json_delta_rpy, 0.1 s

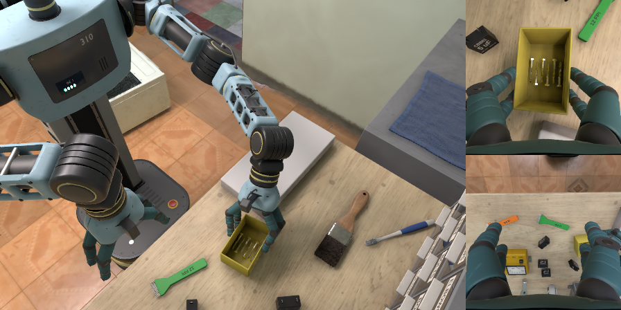R 548 -201 198, 0 0 -100, 0 100 0, 112, tips 19 -66 131, 19 66 131, -19 66 131, -19 -66 131. L 668 -2 48, 22 -49 -84, -97 -23 -12, 66, tips 19 40 131, 19 -42 131, -19 -41 131, -19 41 131. Camera 836 -258 771, -38 44 -81, 75 66 0

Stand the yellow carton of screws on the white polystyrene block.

{"left": {"position": {"x": -3.4, "y": 9.9, "z": 13.3}, "rotation": {"roll": 0.0, "pitch": 0.0, "yaw": -0.3}, "grip": 0.45}}
